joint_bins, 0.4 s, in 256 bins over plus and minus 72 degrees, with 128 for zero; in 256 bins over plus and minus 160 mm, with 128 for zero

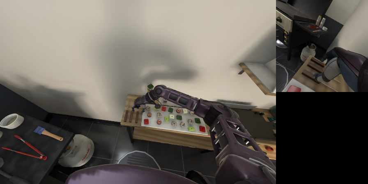R joints 59 29 -82 92 100 -54 -37, 397 48 101, -27 11 -96, 1 99 11, 28, tips 13 11 104, 13 66 106, 5 37 63, -9 34 56, -18 33 50. Torso joints 773. Base. Head 8 52. Camera 126 9 647, 61 9 -79, 14 -99 0

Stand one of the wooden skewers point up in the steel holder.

125 125 129 119 128 128 120 55 128 129 128 128 125 128 128 128 127 128 128 127 128 128 127 128 128 128 128 128 128
